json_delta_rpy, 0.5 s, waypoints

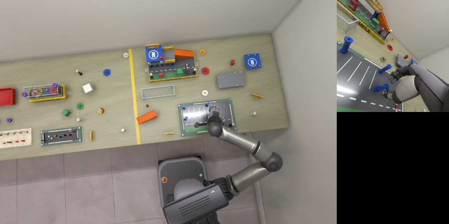R 464 -171 89, 0 0 -100, 92 -38 0, 24, tips 13 21 104, 20 57 105, 5 57 105, -8 34 55. Base. Camera 306 78 1319, 16 -2 -99, -12 -99 0

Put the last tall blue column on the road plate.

{"arm": {"position": {"x": 0.3, "y": 1.1, "z": 5.0}, "rotation": {"roll": -0.5, "pitch": 0.1, "yaw": 0.0}, "grip": 0.39, "thumb": {"thumb_x": 0.0, "thumb_y": -3.9, "thumb_z": -0.1}, "index": {"index_x": -0.1, "index_y": 4.3, "index_z": 0.0}, "middle": {"middle_x": -0.2, "middle_y": 3.9, "middle_z": 0.0}, "ring": {"ring_x": 0.0, "ring_y": 0.0, "ring_z": 0.3}}, "base": {"forward": 0.1, "left": -0.7, "turn_left": 0.0}}
